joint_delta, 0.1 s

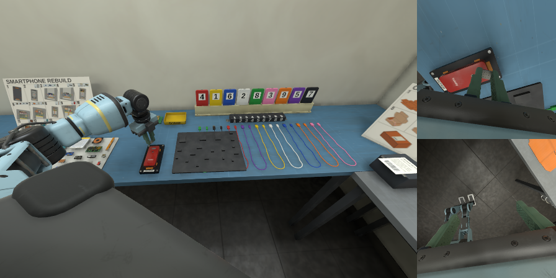R joints 21 117 14 124 120 -86 36, 335 -384 1141, 0 0 -100, 0 -100 0, 110. L joints 66 66 -46 82 73 -90 96, 479 530 888, 0 1 -100, 100 -5 0, 18. Torso joints 459. Base. Head 29 43. Camera 154 39 1381, 64 35 -68, 48 -88 0

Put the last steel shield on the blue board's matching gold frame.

R498502502501501501501500 L500500500498500501498496 B502522514
